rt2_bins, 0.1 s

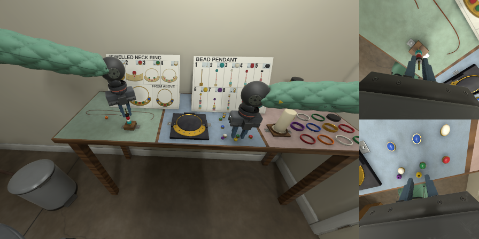R 578 -197 40, 0 0 -100, 5 -100 0, 30. L 611 318 90, 0 0 -100, 55 -83 0, 17. Head 7 41. Camera 144 11 488, 75 9 -66, 12 -99 0

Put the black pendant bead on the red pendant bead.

0 128 128 128 128 128 128 186 128 128 128 128 128 128 232 128 128
